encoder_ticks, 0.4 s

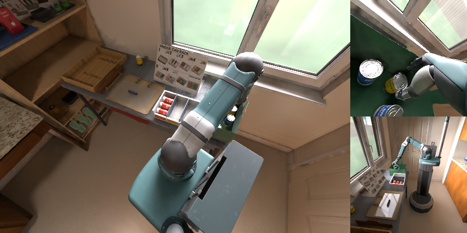R joints 95 58 95 -11 0, 24 -611 924, 0 0 -100, -8 -100 0, 70, tips 15 4 125, 21 89 125, 4 90 125. Torso joints 805. Base. Head -52 58. Camera -18 118 1742, 32 -42 -85, -79 -61 0
3126,2713,3134,1923,2050,70,15,4,125,21,89,125,4,90,125,805,0,0,2048,1455,2709

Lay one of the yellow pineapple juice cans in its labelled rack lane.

3127,2721,3121,1929,2049,70,15,4,125,21,89,125,4,90,125,805,0,0,2048,1455,2709
